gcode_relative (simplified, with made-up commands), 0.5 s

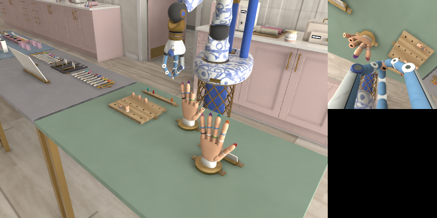R 521 -106 240, 1 -2 -100, -37 -93 2, 10, tips 0 -10 145, 14 7 146, -12 6 147. Base. Camera 1477 210 622, -82 -31 -49, -36 93 2

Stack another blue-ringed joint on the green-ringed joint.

G91 G1 X18.8 Y83.4 Z12.0 A-0.3 B0.0 C0.0 S0.0
M100 (index) -0.8 1.5 0.3
